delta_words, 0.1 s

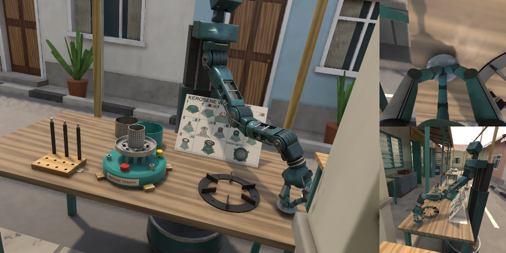R 434 559 771, 0 100 0, -83 0 56, 7, tips 0 -10 151, 11 6 152, -12 7 152. Base. Camera 595, 4 36 93, 99 -12 0

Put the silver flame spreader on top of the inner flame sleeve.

R left 2 up 28 away 11 ccw 1 open 2t500518489i476485482m525485481 B500500500
